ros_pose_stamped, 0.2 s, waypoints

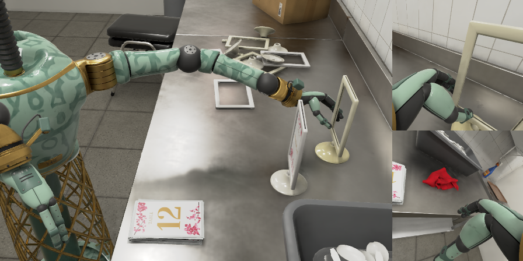R 373 -89 135, 0 0 -100, 100 0 0, 81, tips 13 -10 103, 18 89 104, 3 90 105. L 483 626 77, 83 7 -55, 8 -100 0, 40, tips 12 -13 104, 18 -66 105, 3 -66 105. Camera 864 -177 663, -60 52 -61, 65 76 0
right_pose: {position: {x: 0.3731, y: -0.0887, z: 0.1350}, orientation: {x: -0.707, y: -0.707, z: 0.001, w: 0.000}}
right_gripper: {position: 0.0806}
right_thumb: {thumb_x: 0.0126, thumb_y: -0.0103, thumb_z: 0.1033}
right_index: {index_x: 0.0178, index_y: 0.0890, index_z: 0.1043}
right_middle: {middle_x: 0.0034, middle_y: 0.0896, middle_z: 0.1053}
left_pose: {position: {x: 0.4827, y: 0.6261, z: 0.0766}, orientation: {x: -0.880, y: -0.036, z: -0.473, w: 0.020}}
left_gripper: {position: 0.0398}
left_thumb: {thumb_x: 0.0124, thumb_y: -0.0132, thumb_z: 0.1043}
left_index: {index_x: 0.0179, index_y: -0.0656, index_z: 0.1051}
left_middle: {middle_x: 0.0032, middle_y: -0.0656, middle_z: 0.1051}

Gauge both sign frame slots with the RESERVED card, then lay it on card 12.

right_pose: {position: {x: 0.3728, y: -0.0885, z: 0.1349}, orientation: {x: -0.707, y: -0.707, z: 0.001, w: 0.000}}
left_pose: {position: {x: 0.4842, y: 0.6132, z: 0.0770}, orientation: {x: -0.880, y: -0.035, z: -0.473, w: 0.020}}
left_gripper: {position: 0.0399}
left_thumb: {thumb_x: 0.0125, thumb_y: -0.0130, thumb_z: 0.1043}
left_index: {index_x: 0.0178, index_y: -0.0657, index_z: 0.1051}
left_middle: {middle_x: 0.0039, middle_y: -0.0656, middle_z: 0.1050}
